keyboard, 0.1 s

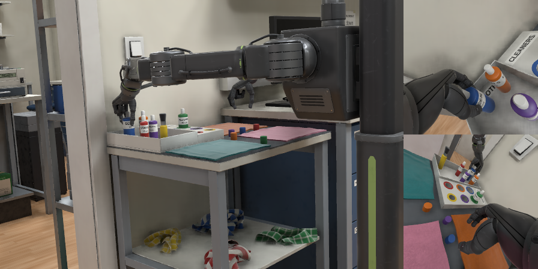R 135 192 1846, -1 100 0, -100 -1 7, 42, tips 13 12 105, 20 66 106, 5 67 105, -9 34 56, -18 33 50. L -259 218 1746, 0 100 0, 59 0 -81, 31, tips 13 -16 104, 21 -59 105, 5 -60 105, -8 -34 48, -18 -35 43. Base. Camera 1095, -1 15 99, 100 5 0

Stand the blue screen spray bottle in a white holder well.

L> r4 x15
